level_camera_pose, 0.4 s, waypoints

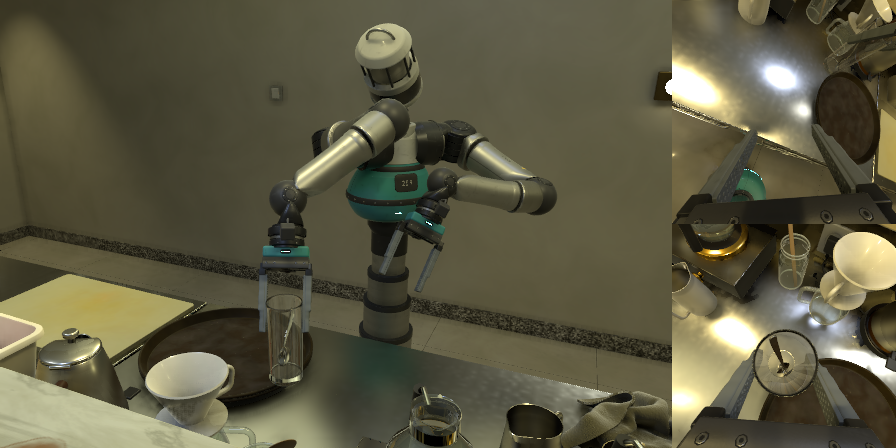R -86 463 851, 0 87 -50, -100 0 0, 62. L 144 466 1069, -41 80 -44, -88 -47 -4, 77. Camera 629, 0 31 95, 100 -1 0
R479616463500587450400500500062 L536617517459580456412453496077

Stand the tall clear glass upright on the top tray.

R452617494498587450400499502057 L536616517
